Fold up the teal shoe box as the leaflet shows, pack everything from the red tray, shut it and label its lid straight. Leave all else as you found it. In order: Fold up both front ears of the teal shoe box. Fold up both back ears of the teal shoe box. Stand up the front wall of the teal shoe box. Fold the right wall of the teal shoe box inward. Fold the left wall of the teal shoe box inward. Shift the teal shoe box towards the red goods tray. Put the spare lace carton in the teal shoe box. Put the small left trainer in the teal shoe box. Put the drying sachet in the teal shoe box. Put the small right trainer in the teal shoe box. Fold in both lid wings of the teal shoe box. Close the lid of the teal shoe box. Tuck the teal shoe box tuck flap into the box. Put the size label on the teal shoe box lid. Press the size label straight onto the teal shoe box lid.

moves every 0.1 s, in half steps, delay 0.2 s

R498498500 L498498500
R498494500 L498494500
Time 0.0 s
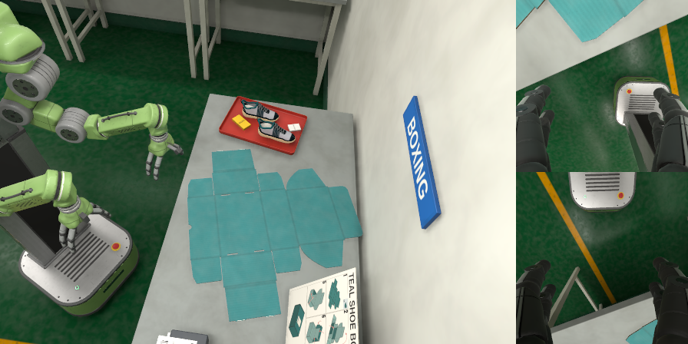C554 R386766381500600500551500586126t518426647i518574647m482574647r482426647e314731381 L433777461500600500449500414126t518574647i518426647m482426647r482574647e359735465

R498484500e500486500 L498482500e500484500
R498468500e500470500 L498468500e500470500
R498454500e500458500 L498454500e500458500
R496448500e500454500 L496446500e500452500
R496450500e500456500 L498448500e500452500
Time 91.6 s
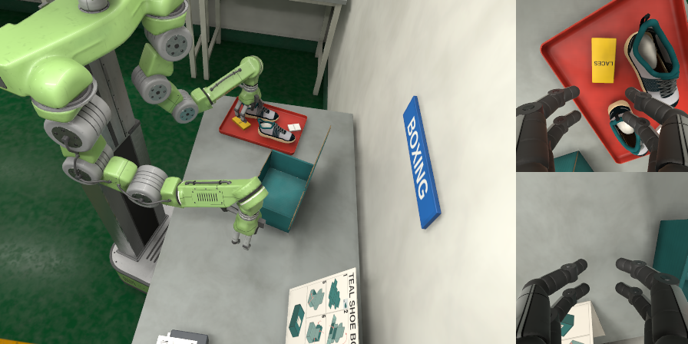C554 R514759378500600500537500593036t518474647i518526647m482526647r482474647e441715392 L512778533501600500573500569057t518537647i518463646m482464646r482537646e449730491

L496560502
L496538500
L498526500
L498522498
hold
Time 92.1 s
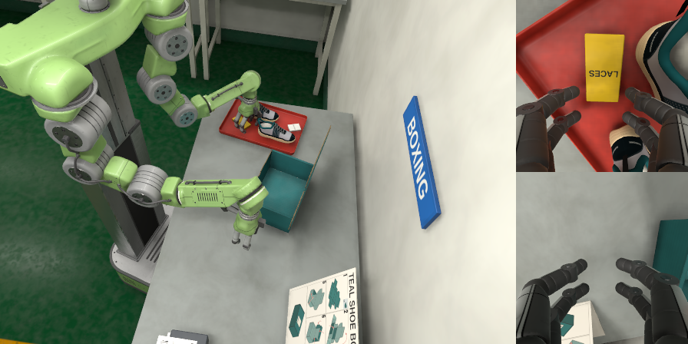C554 R514759378500600500537500593036t518474647i518526647m482526647r482474647e441715392 L512795534500600500572500569057t518537647i518463646m482464646r482537646e448735491

hold
L498502500
hold
Lt500497500i500502500m500503500r500497500
Lt500492500i500508500m500508500r500492500
Lt500498500i500501500m500502500r500498500
Lt500496499i500508499m500507499r500493499
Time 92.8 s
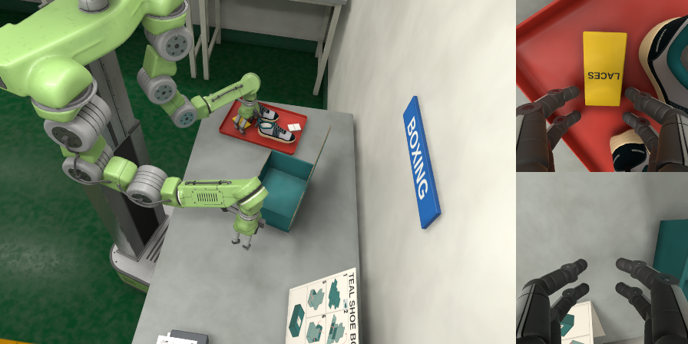C554 R514759378500600500537500593036t518474647i518526647m482526647r482474647e441715392 L512797534500600500572500569056t518535647i518463646m482464646r482536646e448735491

Lt500494499i500510499m500510499r500490499
hold
Lt500495499i500508499
Lt500494499i500508499m500505499r500495499
Lt500493499i500509499m500504499r500496499
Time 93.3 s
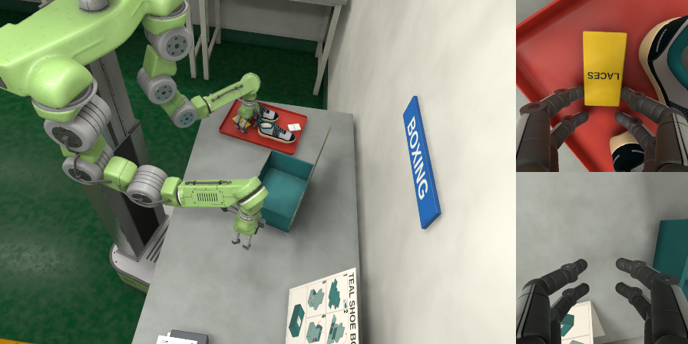C554 R514759378500600500537500593036t518474647i518526647m482526647r482474647e441715392 L512797534500600500572500569042t518529646i518471646m482475645r482525646e448735491

hold
Lm500502500
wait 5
L498498500500500498500
L498486500
L498466500
L498436500
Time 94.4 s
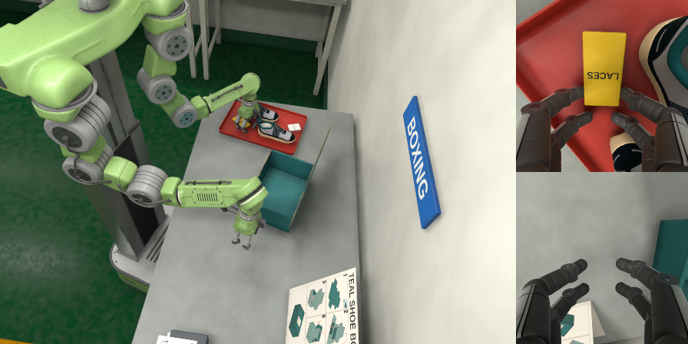C554 R514759378500600500537500593036t518474647i518526647m482526647r482474647e441715392 L512796534501600500572499569041t518528646i518471646m482480645r482520645e448735490

L498410498
L498392498
L498386500
L498388502
L504390498
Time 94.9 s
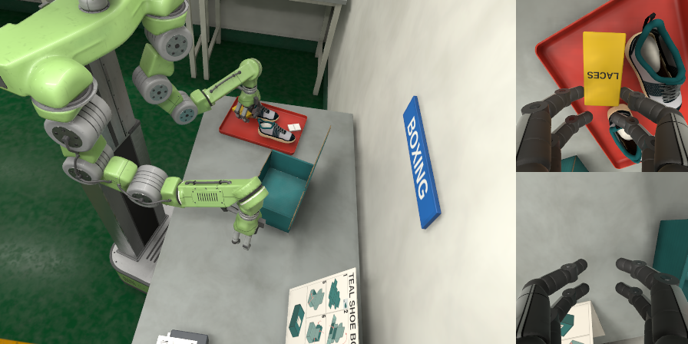C554 R514759378500600500537500593036t518474647i518526647m482526647r482474647e441715392 L512776534502600500572499569041t518528646i518471646m482480645r482520645e449731491

L524404483500498502500
L549424467500494502500
Re500502500 L573450446498490500500e538438511
L588466428498488500500
L588482412500486500500
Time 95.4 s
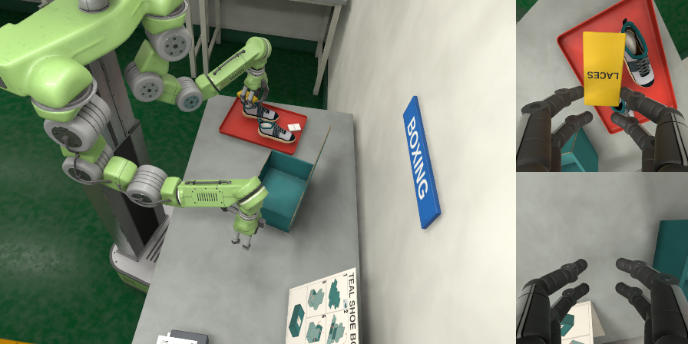C554 R514759378500600500537500593036t518474647i518526647m482526647r482474647e441715392 L519752529501600501570499571041t518528646i518471646m482480645r482520645e454718494

L579494400500486498500
L565496390500488498500
L549498383498488498500
L531502377498486498500
L517502372498486498500
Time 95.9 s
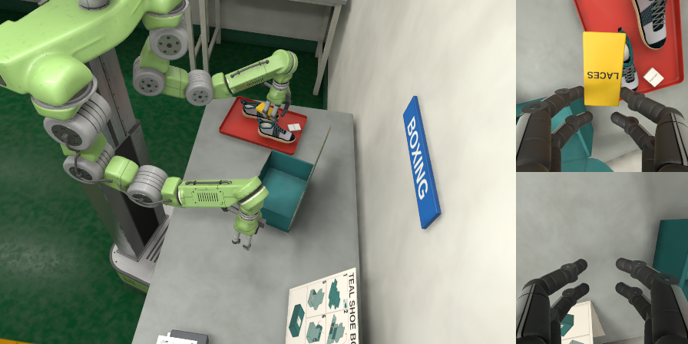C554 R514759378500600500537500593036t518474647i518526647m482526647r482474647e441716392 L541749501500600501560499580041t518528646i518472646m482480645r482520645e467708492

L501502370498486498500
L487502370498486498500
L475504371498484498500e497506470
Re502494500 L471504371498484500500e501514470
L473504373498484500500
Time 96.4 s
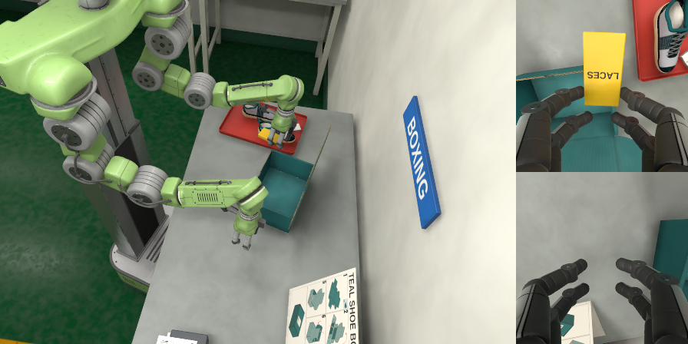C554 R514759378500600500537500593036t518474647i518526647m482526647r482474647e441716392 L541750467501600501549499587041t518528646i518472646m482480645r482520645e468706485

L481502374498484500500
L497504382498488500500
L513502394498492500500
L518502422
L513500452498498498500
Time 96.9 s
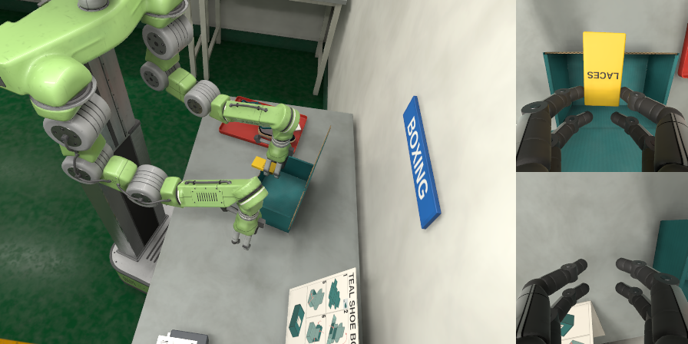C554 R514759378500600500537500593036t518474647i518526647m482526647r482474647e440715392 L538751439501600501539499592041t518528646i518472646m482480645r482520645e471705476

L505500480498498498500
hold
hold
L498498502
hold
